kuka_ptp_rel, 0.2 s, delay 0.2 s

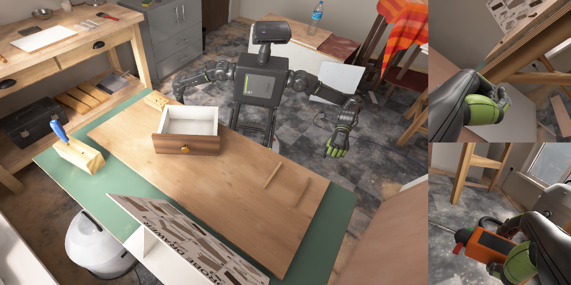R joints -6 66 -99 64 70 72 12, 99 -439 297, 27 32 -91, 92 20 34, 36, tips 15 21 124, 24 72 126, 6 72 125, -10 43 56, -22 42 51. L joints 4 74 11 119 67 -45 15, 499 358 766, 49 -12 -86, -83 23 -51, 0, tips 35 -65 102, 21 -42 64, 5 -40 64, -10 -37 59, -22 -38 54. Torso joints 105. Base. Camera 1245 -4 1594, -65 -14 -74, -22 97 1

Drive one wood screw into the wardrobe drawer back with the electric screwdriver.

R: PTP_REL {A1 2.61, A2 2.33, A3 -0.25, A4 0.38, A5 -4.16, A6 -1.19, A7 2.89}
R: GRIP(20.5)
